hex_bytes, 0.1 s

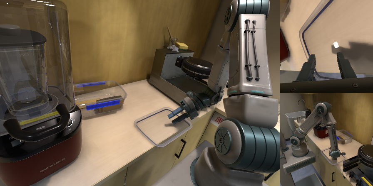R 236 461 576, -73 66 -18, 64 75 17, 42. Camera 504, 8 51 86, 99 -16 0

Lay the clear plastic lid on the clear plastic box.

7CD8137E98307F67FD9B7
